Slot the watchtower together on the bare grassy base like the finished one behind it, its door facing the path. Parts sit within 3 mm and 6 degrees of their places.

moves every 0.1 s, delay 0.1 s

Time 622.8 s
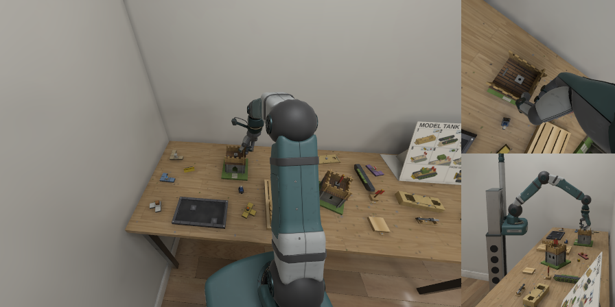C545 R520652399483579441523561576000t549537602i520535606m506543574e531554327

R517510455
R518513454
R518514454
R518514453500499500500
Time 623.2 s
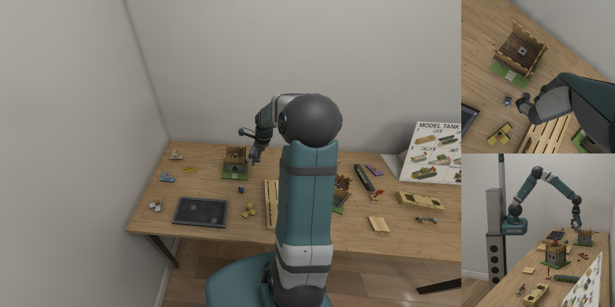C545 R527655380483579442523561576000t549537602i520535606m506543574e534545315

R518513454
R517513454
R517513454500499500500
R518513454
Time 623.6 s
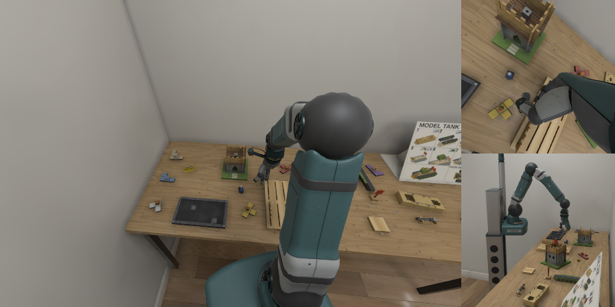C545 R535661359483580442522561576000t549537602i520535606m506543574e537540304

R518514453
R516515456
R513519465500499500500
R509524476
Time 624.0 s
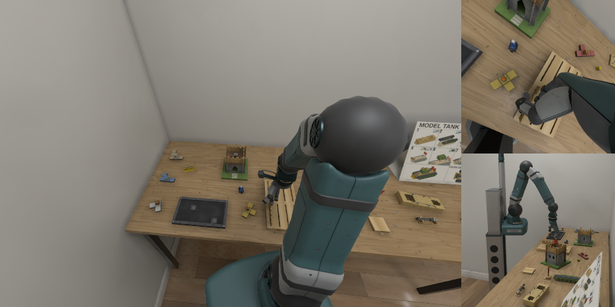C545 R543667339484580442522560577000t549537602i520535606m506543574e539537295

R505526488
R501525496
R499520500
R498514501
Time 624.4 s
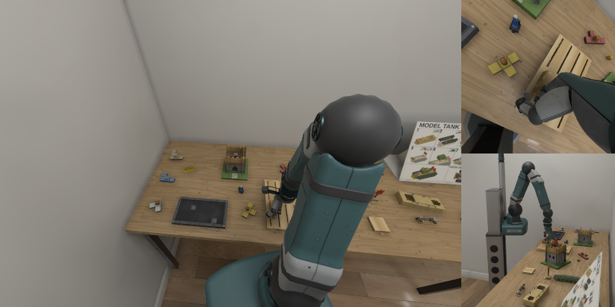C545 R545678332484580442521560577000t549537602i520535606m506543574e542539302

R498508500
hold
hold
hold
